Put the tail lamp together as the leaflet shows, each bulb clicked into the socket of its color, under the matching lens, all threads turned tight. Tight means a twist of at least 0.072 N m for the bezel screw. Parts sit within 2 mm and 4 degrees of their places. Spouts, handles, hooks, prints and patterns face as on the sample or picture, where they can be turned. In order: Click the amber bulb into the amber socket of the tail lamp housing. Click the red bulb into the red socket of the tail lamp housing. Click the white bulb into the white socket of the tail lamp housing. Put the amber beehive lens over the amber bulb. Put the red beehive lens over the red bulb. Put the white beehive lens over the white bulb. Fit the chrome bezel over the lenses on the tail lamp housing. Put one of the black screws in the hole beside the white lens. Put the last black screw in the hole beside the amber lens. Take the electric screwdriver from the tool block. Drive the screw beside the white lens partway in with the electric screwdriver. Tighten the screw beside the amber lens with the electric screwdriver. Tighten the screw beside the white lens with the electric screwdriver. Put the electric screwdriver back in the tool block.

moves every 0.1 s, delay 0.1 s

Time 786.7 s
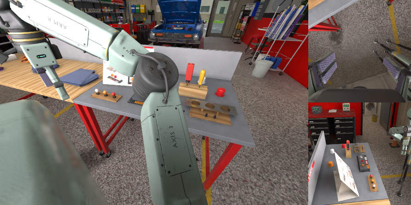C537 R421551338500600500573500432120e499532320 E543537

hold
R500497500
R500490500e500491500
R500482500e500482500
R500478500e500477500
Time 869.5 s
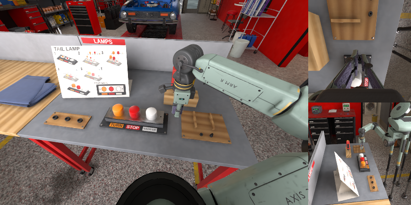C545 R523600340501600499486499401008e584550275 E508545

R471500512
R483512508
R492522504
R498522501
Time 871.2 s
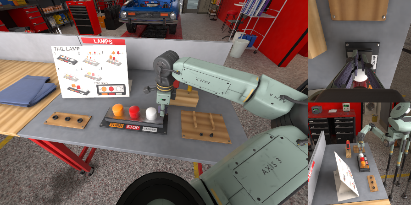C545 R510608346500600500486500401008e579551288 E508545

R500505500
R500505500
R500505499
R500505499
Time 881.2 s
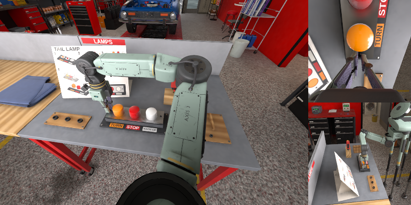C545 R441613356500600500486500401008e528551333 E508545

hold
hold
R500500500500500500510
R500500499500500500509
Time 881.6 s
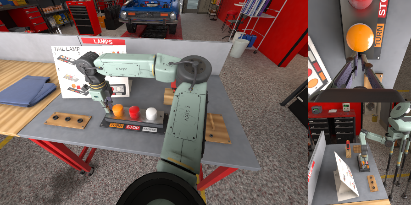C545 R441613356500600500486500401008e528551333 E508545

hold
hold
R500499500
R500493500
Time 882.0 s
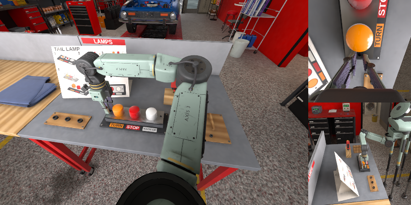C545 R441613355500600500486500401017e528551333 E508545

R500485501
R502472501
R506461502500500500540
R516455505500500500540
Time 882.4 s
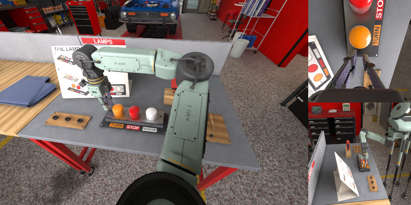C545 R441604356499600500486500401017e528548332 E508545

R527456509500500500540
R539464514499500499540
R547473516499500499534
R551478517
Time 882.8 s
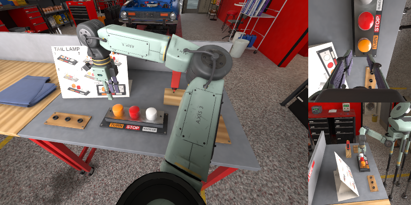C545 R454588360500600500486500401045e535541326 E508545

R551479516
R550480517
R550480517
R549481517
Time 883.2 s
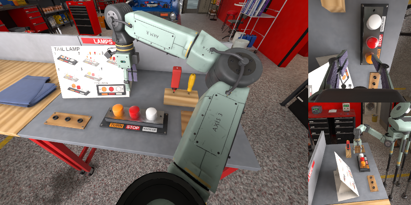C545 R475579367499600500486500401066e547540319 E508545

R550480517
R551479517
R550480516
R551479517
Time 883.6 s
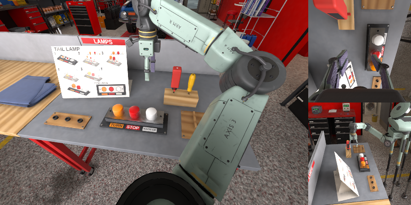C545 R496570374499600500486499401066e554540313 E508545

R550480517
R549480516
R546482515
R539491513
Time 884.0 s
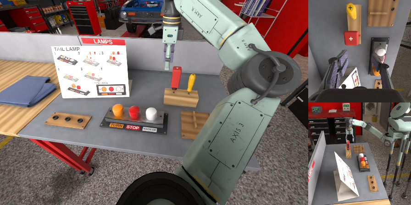C545 R517561381499600499486499401066e557539309 E508545

R529501510
R517510507
R507513503
R501509501501499500500
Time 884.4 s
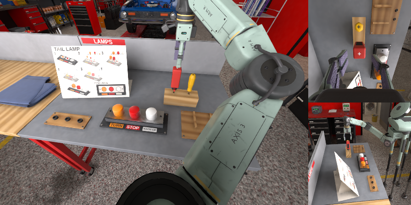C545 R528562384500600499486499401066e559539309 E508545

R500503500
hold
hold
R499504500500500500484
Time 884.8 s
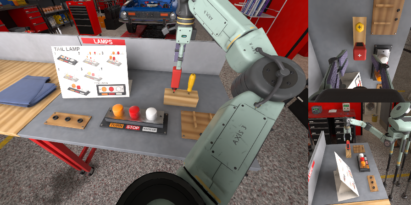C545 R528564384500600500487500401066e560540308 E508545

R499510500
R500518500
R500525500
R499529500
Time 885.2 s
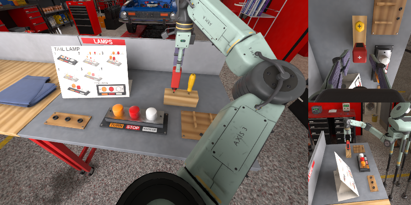C545 R528569384500600500487500401051e562542308 E508545

R498528500
R499520500
R500513500
R500506500
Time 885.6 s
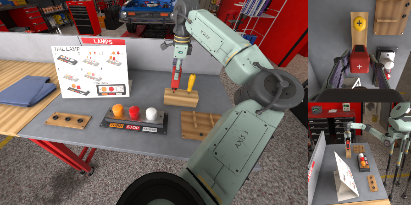C545 R527579384500600500487500401050e565548307 E508545

hold
hold
R500500500500500500475
hold
hold
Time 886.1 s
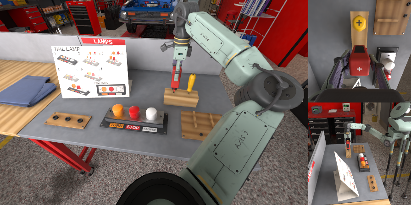C545 R527580384500600500487500401048e565548307 E508545

hold
hold
hold
hold
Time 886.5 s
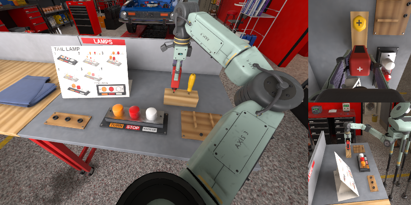C545 R528580384500600500487500401042e565548307 E508545

hold
R500497500
R500492500
R500481500
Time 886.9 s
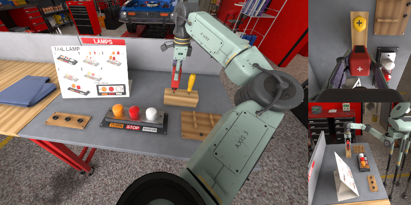C545 R528580384500600500487500401042e565548307 E508545

R500469500
R499460499
R499456498
R496464492
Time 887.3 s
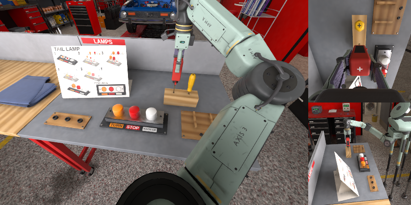C545 R527567384499600500487500401042e562543308 E508545

R491477483
R486490472
R481499462
R478504457
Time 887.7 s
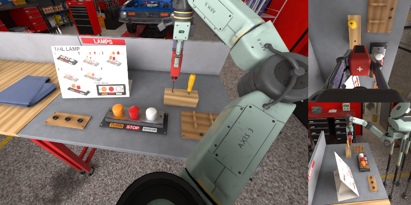C545 R523559375500600501487501401042e561537305 E508545

R477505455
R476505454
R477505455
R481507461
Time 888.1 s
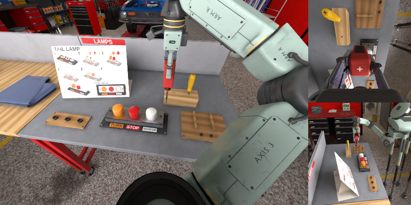C545 R513561357500600501487501401042e568537296 E508545

R485510470
R490512482
R496513492
R499510498
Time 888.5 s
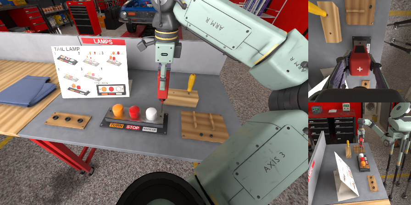C545 R508566346500600501487501401042e571538291 E508545

R500505500
hold
hold
hold
R500501499
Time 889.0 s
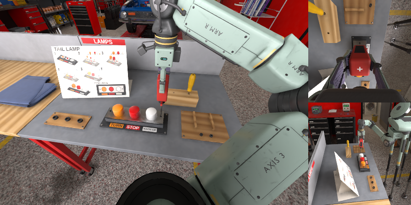C545 R508568346500600500487500401042e572539291 E508545

R500504499
R500506499
R500506500
R500506500
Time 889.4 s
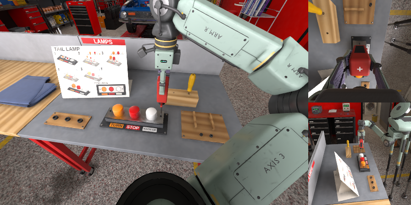C545 R508570345500600500487500401042e573540291 E508545

R500505500
R500505500
hold
hold
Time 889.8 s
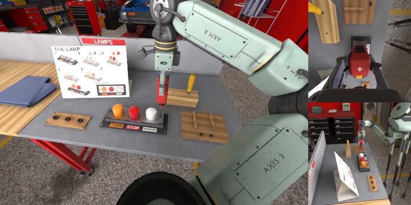C545 R508571346499600500487500401042e573541291 E508545

hold
hold
hold
hold
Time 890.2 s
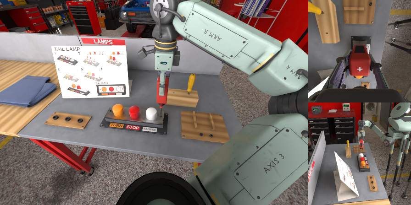C545 R508571346499600500487500401042e573541291 E508545

hold
hold
R500498500
R500491500
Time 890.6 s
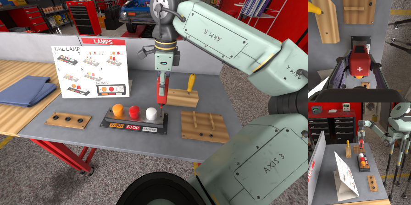C545 R508571346499600500487500401042e573541291 E508545

R498476500
R495466501
R484468503
R472476505
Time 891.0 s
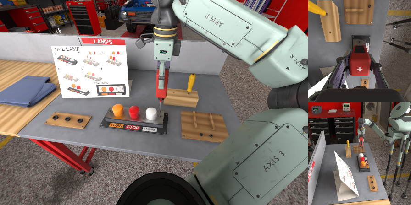C545 R506561346499600500487500401042e570537292 E508545

R460488507
R451496509
R447500509e467498535
R447501508e466501535
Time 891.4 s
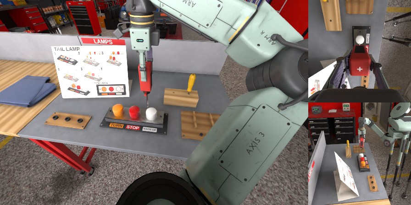C545 R489557349500600500487500401042e559530300 E508545

R447502508e463499531
R447500507e461503532
R448499506e459504530
R448499506
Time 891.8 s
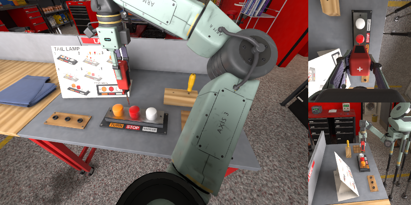C545 R466557352500600500487500401042e544530314 E508545

R450500505500500500500
R454503504
R466514504
R479524503
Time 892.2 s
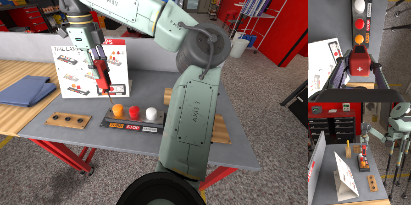C545 R446558354500600500487500401042e526529323 E508545

R491524501
R497516500
R500507499
hold
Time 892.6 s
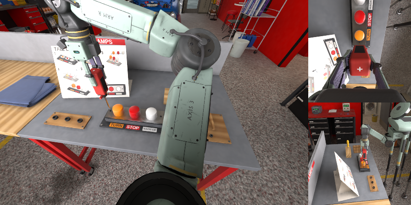C545 R442567355500600500487500401042e523532325 E508545

hold
hold
R500502501
R500505501
R500508501
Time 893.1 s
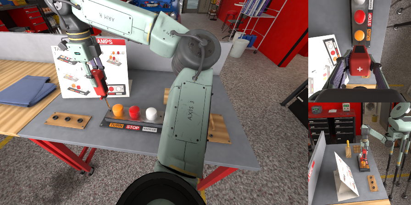C545 R442568355500600500487500401042e524533326 E508545

R500509500
R500509500
R500509500
R500510501
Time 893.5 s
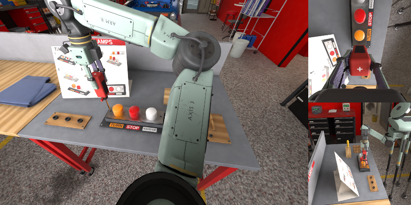C545 R442570355500600500487500401042e524534326 E508545

hold
hold
hold
hold
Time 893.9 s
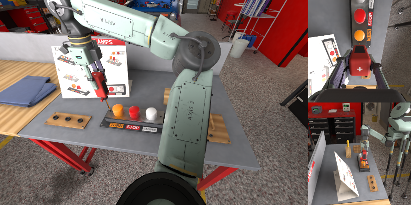C545 R442570355500600501487501401042e524534327 E508545

hold
hold
hold
hold
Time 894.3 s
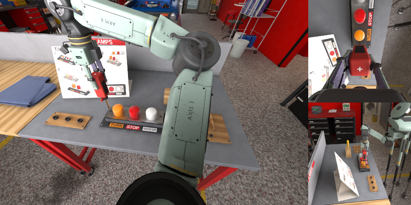C545 R442571355500600500487500401042e524534327 E508545

hold
hold
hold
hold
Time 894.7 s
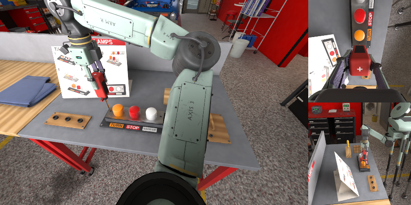C545 R442571355500600500487500401042e524534326 E508545

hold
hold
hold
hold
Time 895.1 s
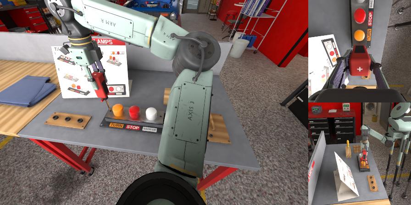C545 R442571355500600500487500401042e524534327 E508545

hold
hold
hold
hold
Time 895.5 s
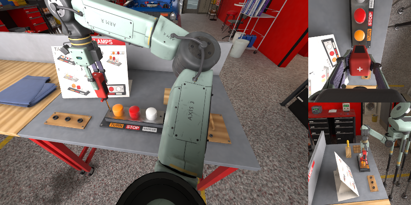C545 R442571355500600500487500401042e524534327 E508545

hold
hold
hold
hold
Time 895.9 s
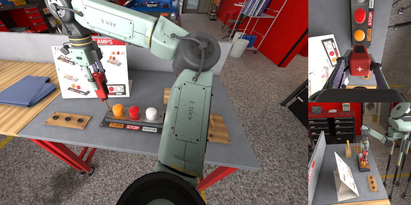C545 R442571355500600500487500401042e524534327 E508545

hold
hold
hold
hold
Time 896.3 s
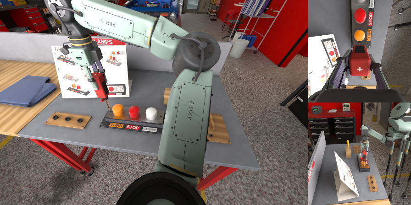C545 R442571355500600500488500401042e524534327 E508545

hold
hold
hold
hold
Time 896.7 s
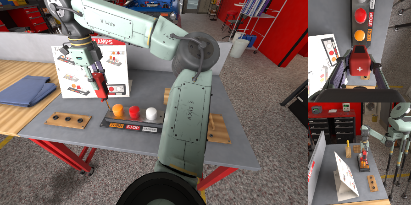C545 R442571355500600500489500401042e524534327 E508545

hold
R501504501500500500500
R501502501499498500500
R501497501499498500500
R501489500
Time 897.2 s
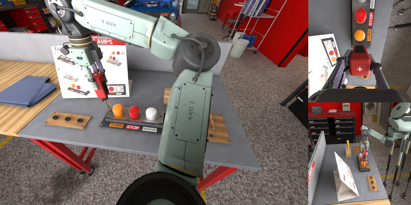C545 R442571355500600500490500401042e524534327 E508545

R503474500
R507463499
R518466498501500500500
R531474497
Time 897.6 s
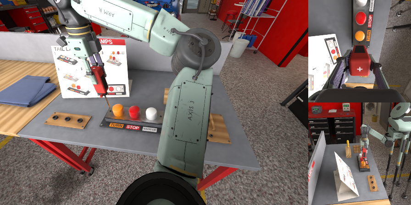C545 R444562355500600499490499400042e523531325 E508545

R544486496500501500500
R550496495
R553503493
R555504492499501499500
